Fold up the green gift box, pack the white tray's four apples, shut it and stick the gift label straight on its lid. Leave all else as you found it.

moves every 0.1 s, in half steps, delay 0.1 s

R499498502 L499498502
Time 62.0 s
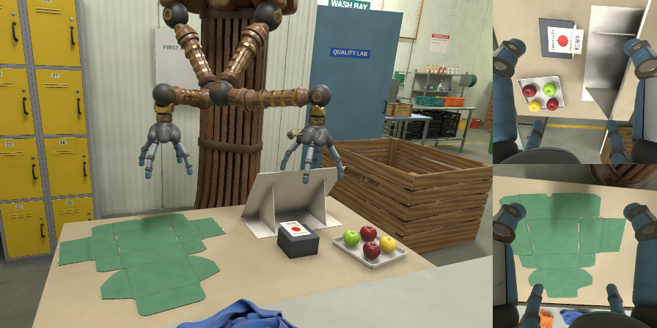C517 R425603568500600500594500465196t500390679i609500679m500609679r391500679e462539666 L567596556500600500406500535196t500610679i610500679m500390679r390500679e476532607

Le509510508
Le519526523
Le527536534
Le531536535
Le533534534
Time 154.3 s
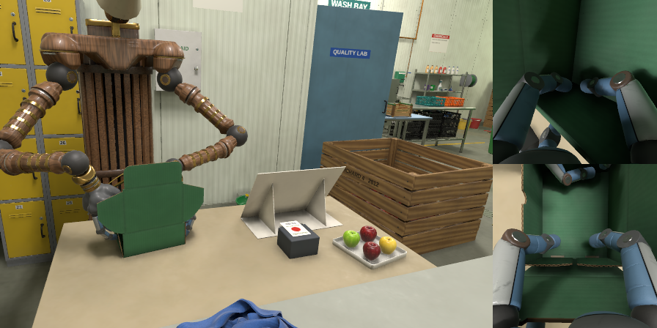C517 R394648527537590522480531407076t500454679i545500679m499549680r451502681e272594555 L447662544525572436407537505014t500526675i524504675m498492676r485501673e493590668

Rm502496499r502499499 Li496496498
R499500502m502496499r503498499
Rm502495499r503498499
hold
Rm503495499r503499499 Lr502500499
Rt500500501r504499499
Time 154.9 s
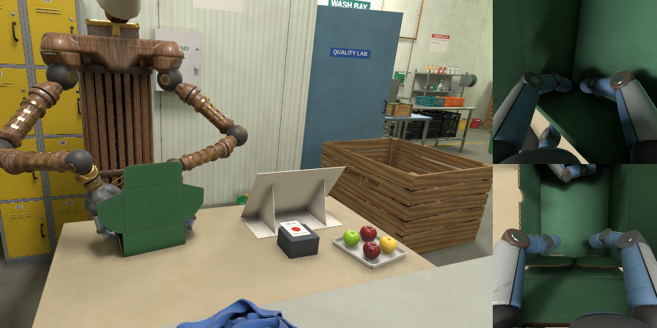C517 R393649527536591520479529407074t500454679i545500679m499547679r452501680e272593554 L447662544525572436407537506014t500526675i524504675m498492676r485501673e493590668

Rm503495498r504499498
Ri501500500m503494498r504498498
R501504502496502501500t500508498i489500497m501487496r513499496
R502512501483504505500t500517493i476500491m500476491r523500491
R506516500473506506500t500523490i466500485m500466485r534500485
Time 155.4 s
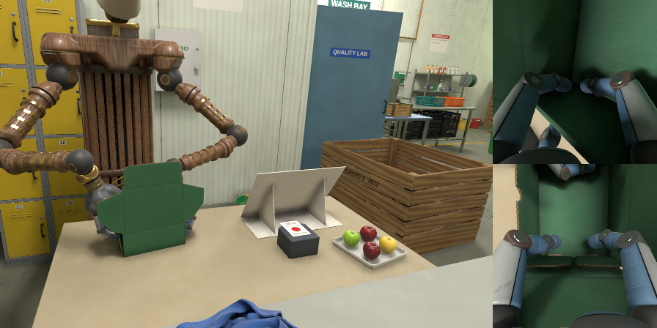C517 R393650527535592517477525406065t500458678i541500678m500543678r457500678e272593554 L447662544525572436407537506014t500526675i524504675m498492676r485501673e493590668

R508524500466510506500i475500488m501472487r528499487e499504502
R510536499461510501500t500511496i485500493m503478490r523498490e495514512
R512550499459508495500t500504499i496500499m503489495r514497494
R514562498457508490500i499501501m504492497r512497495
R513570494451508483500
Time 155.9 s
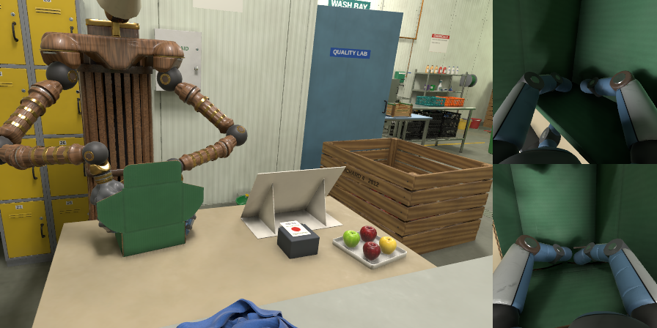C517 R395649524527596492470500405018t500480669i512499666m493517668r478504670e274590552 L447662544525572435407537505014t500526675i524504675m498492676r485501673e493590668

R510568499458504479500m508496499
Rm511494498
R510550512m512491497
Ri497502499 Lr502500498
R500500500500500500500 L500500500500500500500
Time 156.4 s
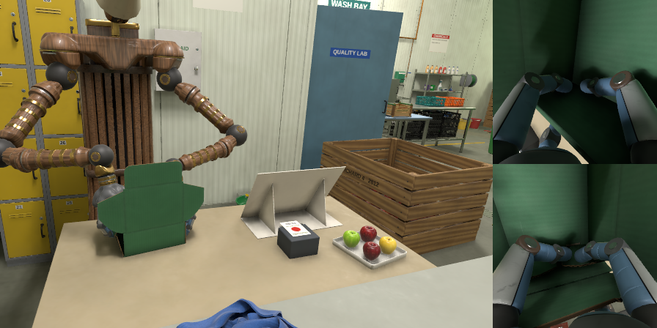C517 R395652521526594479467488406023t500480669i515498667m488523669r476511671e275593554 L447662544525572436407537505015t500526675i523503674m497492676r484501674e493590668

Lm505509494
Rt500502500i493502497m508486494r514492493 L500500500
Rt500505500i492502497m505487495r514494494
hold
Lm503510494r502499499
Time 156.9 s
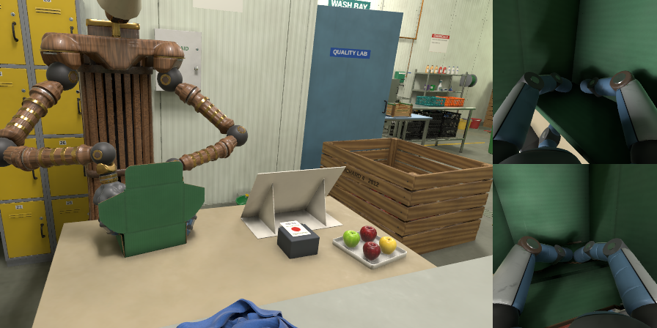C517 R395650521522596482468490406014t500483670i514497668m496517670r482504671e277591552 L447662544526573436407538505015t500526675i524503674m498492676r484502673e493590668

hold
Rt500501499r513496492
R499520502489500491500 Lt500498499i493497497m503512492r505499498
R503544503477500480500 L495500497t500491496i484497492m503522485r514499492
R508570506463498467500e439572576 L492500494t500488493i479497488m503526480r518499488
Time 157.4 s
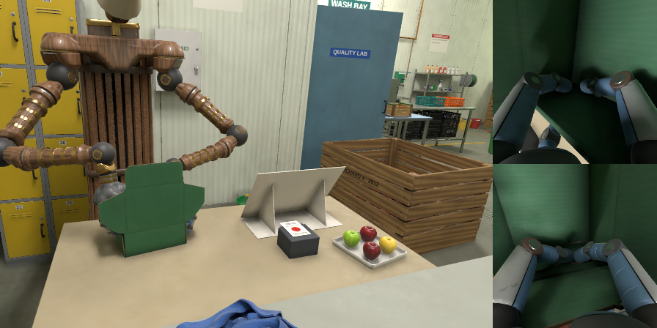C517 R395650521524595481467489406012t500484669i513497668m495515670r482504671e277591552 L447662544526573436407537505014t500525674i523503674m498492676r484501673e493590668

R511580503457498467500e439578584 L490500495498502501500t500490495m503527480r518499488
R499502496500500500500m510485492e502500499 L499502498500500500500t500494496
Rr521486490 L501504496t500495497i483496490r519500488
Rm511480489
R497496503i491505494r519490488
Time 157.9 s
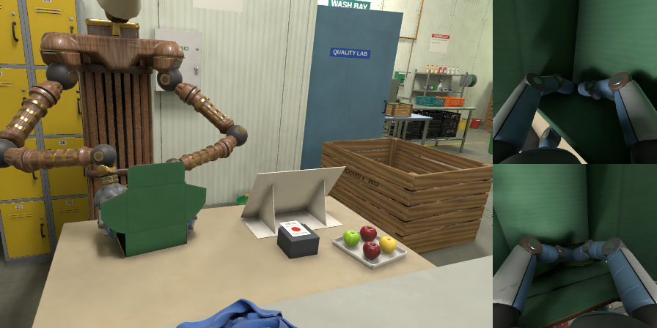C517 R395652519523594477466485407022t500483670i514495669m489524674r477512674e277593553 L448662543526573437408538505008t500521672i520504673m497493676r485501672e493590668

Rm509482489 Li483494490
Rt500503498i491504494r519491488
Rt500502499i493503496m504486492r515495491
Rt500501500i498501499m502495498r505498498 Lm504527480
Rt500499500i501500500m501500500r499500500
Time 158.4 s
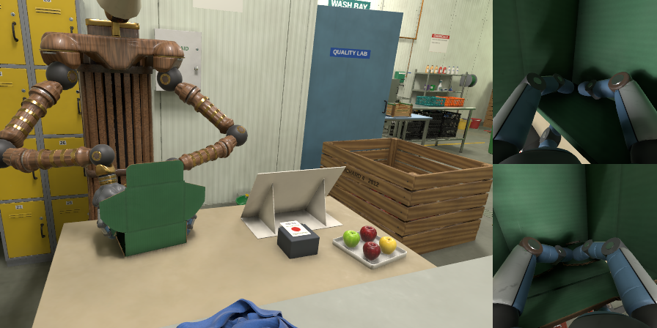C517 R395652520526593475466484407022t500483670i514494669m488524675r477512674e274594555 L447661544527572436408538505009t500521672i520504673m497493676r485501672e493589668

Rt500499500i502501500m501501500 Li483493490
Rt500498500i502501500m502501499r500499499
Rt500497500i503501500m503501499r500498499
Rt500492502i510502503m504505500r495496500
Rt500481505i525504507m509515502r485495501
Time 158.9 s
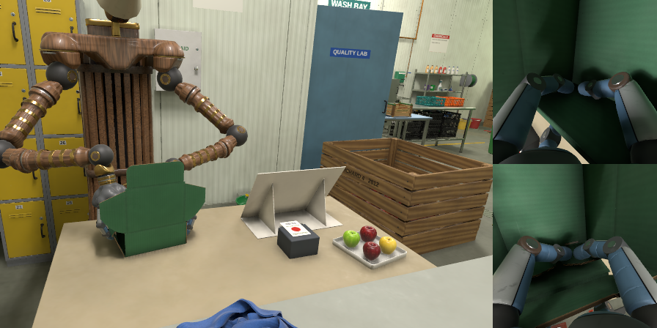C517 R395651519527593475466485407030t500479671i517494669m485529675r471514676e274594555 L447662544526573437408538505008t500521672i520504673m497493676r485501672e493589668

Rt500480506i532505508m510519502r481487502 Li483492490
Rt500484505i521504506m509519502r481488502 Lm504527479
Rt500491503i509502503m510514501r492491502
Rm511509501r500497501
Rt500497501m511504501 Li483491489
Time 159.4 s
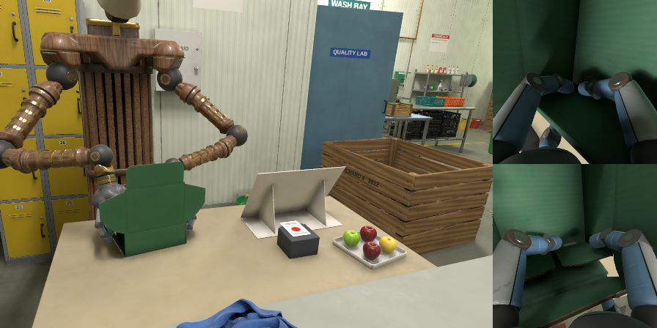C517 R395652520528592474466485407076t500457678i546499678m499552678r451500678e273595556 L447662544526573437408538505008t500521672i520504673m497494676r485502672e493589668

Rm508500501
R499498502m505497500 L498500501
R497492503m503495500
R495482504m502493499
R492468507504496499500m501492499 Lt500494497
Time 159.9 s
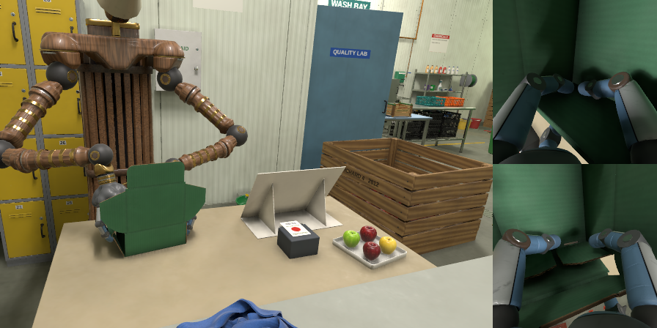C517 R395650520528593475465485407079t500455679i545499678m505553679r454500679e273594556 L447662544526573437408538505008t500521672i520504673m497494675r485502672e493589668

R486452510510494497500m500492499e486480489 Li483490490
R477442507513494496500m499492499e480476487
R469436501517494495500e475474486 Li484491490m505527479
R461434495522492496500m498496499e471472488 Lt500496498i487491492m505525481r516498490
R451434489522492496500m496500500e468470491 Lt500494497i484491490m505528478r518498488
